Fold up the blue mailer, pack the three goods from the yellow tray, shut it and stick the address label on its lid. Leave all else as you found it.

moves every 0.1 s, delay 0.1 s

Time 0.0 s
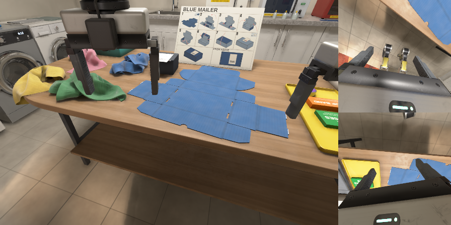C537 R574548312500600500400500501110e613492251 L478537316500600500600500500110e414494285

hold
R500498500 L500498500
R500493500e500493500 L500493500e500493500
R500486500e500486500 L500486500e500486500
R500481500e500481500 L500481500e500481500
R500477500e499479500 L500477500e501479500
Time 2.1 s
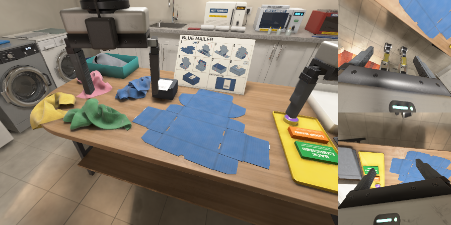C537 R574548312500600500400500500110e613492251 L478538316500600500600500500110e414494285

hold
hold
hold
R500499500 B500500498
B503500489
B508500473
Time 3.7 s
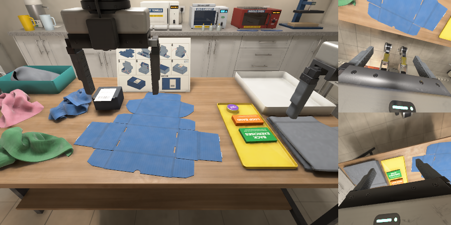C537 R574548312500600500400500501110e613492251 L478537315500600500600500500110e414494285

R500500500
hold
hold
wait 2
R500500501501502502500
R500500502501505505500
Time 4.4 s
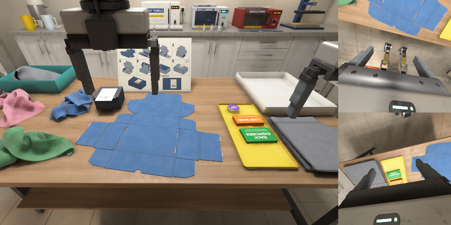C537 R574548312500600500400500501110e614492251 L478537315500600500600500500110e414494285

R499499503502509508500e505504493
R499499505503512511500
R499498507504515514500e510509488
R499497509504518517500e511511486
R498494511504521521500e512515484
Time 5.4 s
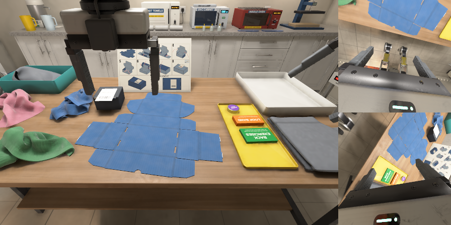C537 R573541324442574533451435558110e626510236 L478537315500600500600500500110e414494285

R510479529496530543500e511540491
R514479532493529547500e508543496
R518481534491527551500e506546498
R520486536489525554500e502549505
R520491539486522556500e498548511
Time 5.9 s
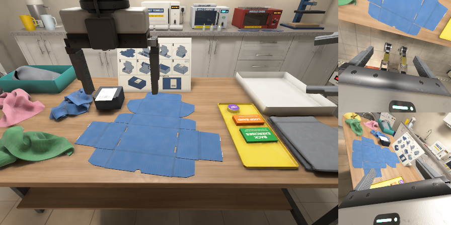C537 R581530341428517567549445568110e630535234 L478537315500600500600500500110e414494285

R518500542483518558500e493548519
R511508544481514559500e489545525
R501518546478510559500
R488525547475506558500
R472531547473503555500
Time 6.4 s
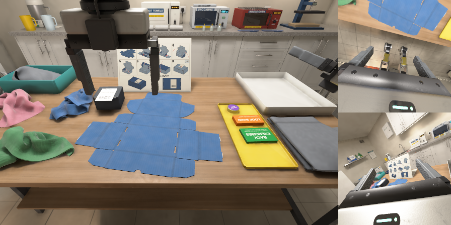C537 R586535366456479587572550549110e622559250 L478537315500600500600500500110e414494285

R456537545470501552500
R440542541468500548500
R430546534466500543500e463513546
R430550526464503538500e462506543
R443550519464508535500e465500537
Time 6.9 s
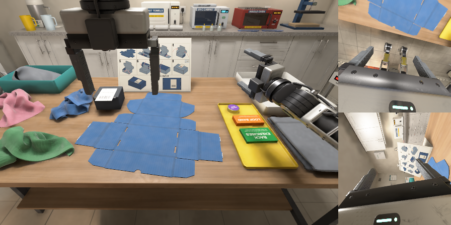C537 R556557388470502595495600496110e603568275 L478537315500600500600500500110e414494285

R461546512466512532500e470496529
R478539506469516530500e476494522
R489533501471519528500e481493518
R494528498474521525500e483492516
R495524495477522522500e485491514
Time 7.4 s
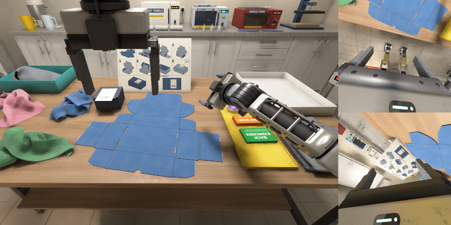C537 R539580392483545588435562456110e590565287 L478537315500600500600500500110e414494285

R496521492478522520500e486491512
R497518491480522518500e486491511
R496514489483521516500e487491511
R496512488484520513500e488492509
R497510487486520510500e489492508
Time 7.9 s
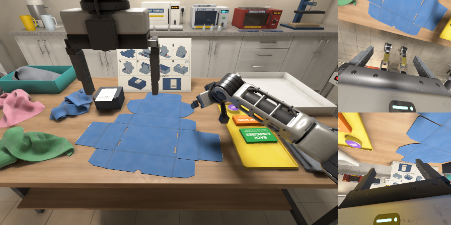C537 R537590387496571570405519475110e583561293 L478537315500600500600500500110e414494285

R497507488488518508500e490492507
R498506488489516507500e491493506
R498505489491514506500e493494505
R498503491493512504500e493496504
R498502493494510503500e494496503
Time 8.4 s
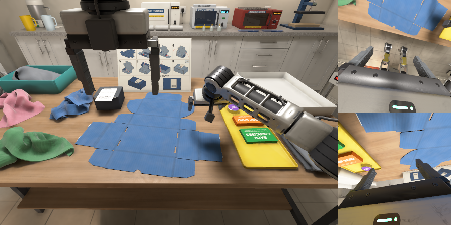C537 R536594381504584554400502504110e578557296 L478537315500600500600500500110e414494285

R499501494495508502500e496496502
R500501495497505501500e498497502
R500500498498503501500
hold
hold
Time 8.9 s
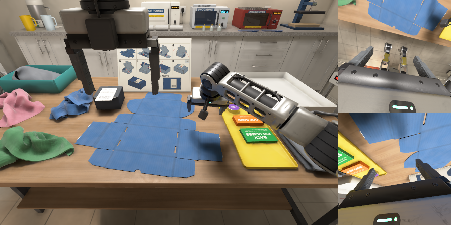C537 R535594378507588547401500516110e576556297 L478537315500600500600500500110e414494285

hold
hold
L502501501500498499500
L504503503499496497500
L507505505498493495500
L510506507497489492500
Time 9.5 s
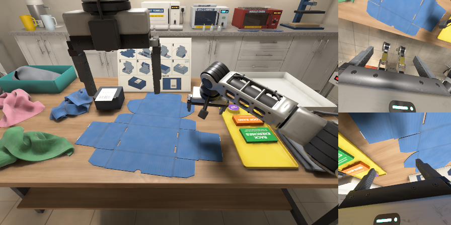C537 R535594378507588547401500515110e576556297 L480538317504600499600496506110e414495286

L512507509495486491500e498513508
L514509511494483489500e498517510
L517511514493480487500e498519509
L518511516491477486500e498521509
L519511519488474485500e498523510
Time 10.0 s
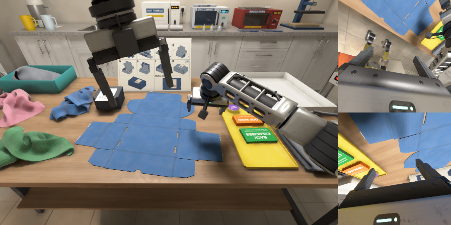C537 R535594378507588547401500515110e576556297 L488543323528596492588478542110e413504290

L519513523486470484500e498525510
L518515527483467484500e498527509
L516516530480465484500e498530508
L513518534478462483500e495535506
L508522538475460483500e495536504
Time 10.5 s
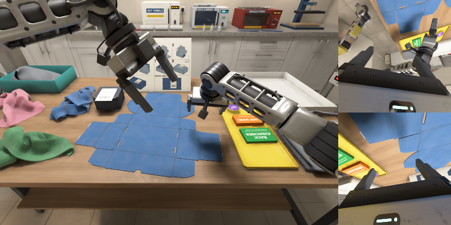C537 R535594378507588547401500515110e576556297 L498552339562578491535483592110e412521295

L503526542471458482500e495538502
L497530545468457482500e495539500
L496523546469458479500e497535499
L503496549475462472500e498524497
L505470552481464466500e500513499
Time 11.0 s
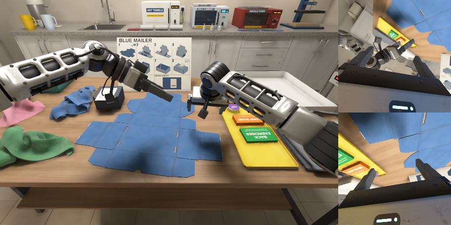C537 R535594378507588547401500515110e576556297 L498562364588546515465539585110e410539296

R500501499 L496464557482464465500e502511500
L482469561480464465500e503510500
L468477561479463464500e502509500
L455488559478462465500
L448492554479464467500
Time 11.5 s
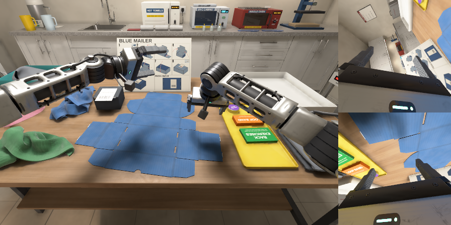C537 R535594378507588547401500515110e576556297 L485548397574505567467590530110e412544296

L451485545484466470500
L455483535486469473500e505496503
L458489526484471476500e506493505
L460502519481474479500e506494504
L466513511479477481500e506495503
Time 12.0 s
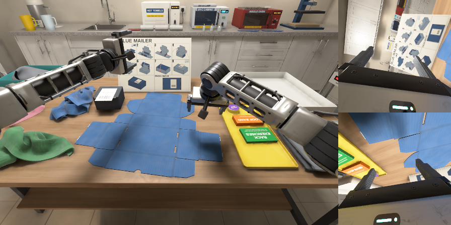C537 R535594378507588547401500515110e576556297 L460545415526507596511599490110e414543297

L472519504478479482500e506495503
L475528498476480481500
L468543493474478475500
L464553487473476469500
L467555482474476469500e499506499
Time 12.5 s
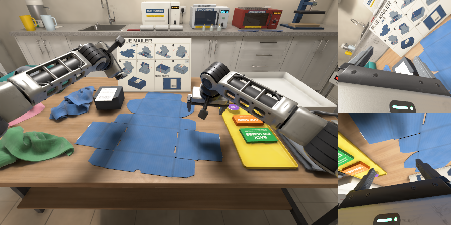C537 R535594378507588547401500515110e576556297 L442564413499548588562569463110e416544298

L476549479476478473500e500503500
L484543476478481476500e499504500
L490537476480483479500
L494530478482485482500
L498524480485488485500
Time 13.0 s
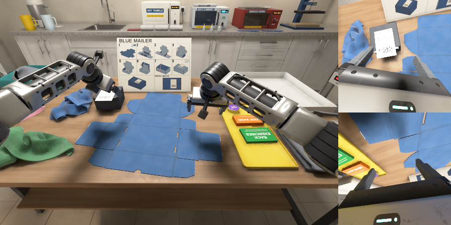C537 R535594378507588547401500515110e576556297 L434587401501580561595518474110e416547297

L500518483488491488500
L500513487490493491500
L500509491493495494500
L501505495
L500502498499499500500
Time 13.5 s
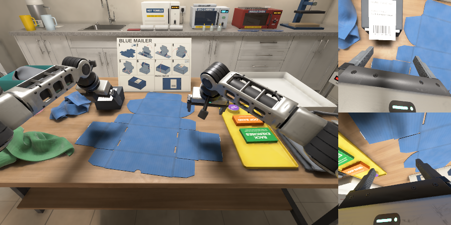C537 R535594378507588547401500515110e576556297 L434594394508587548599500484110e416548297

hold
hold
hold
R499509500500500500472 L499508500500500500472
R499519500500500500460 L499518500500500500460
